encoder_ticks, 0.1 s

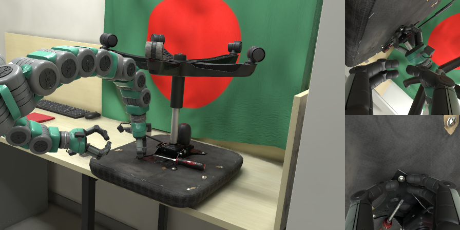R joints 7 21 0 10 -4 23 -30, 817 -328 73, 12 -7 -99, 91 41 8, 14, tips 0 -16 130, 12 15 130, -12 15 131. L joints -30 16 -12 30 5 -24 -114, 682 -267 157, 75 -65 -13, 57 53 63, 12, tips 0 15 129, 12 -14 130, -12 -14 130. Camera -406 -931 591, 90 36 -25, 39 -92 7
2129,2292,2047,2159,2007,2311,1703,14,0,-16,130,12,15,130,-12,15,131,1707,2228,1912,2393,2104,1774,752,12,0,15,129,12,-14,130,-12,-14,130

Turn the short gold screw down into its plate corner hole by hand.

2159,2294,2026,2156,2032,2314,1345,14,0,-16,130,12,15,131,-12,15,130,1708,2228,1912,2393,2104,1774,752,12,0,15,129,12,-14,130,-12,-14,130
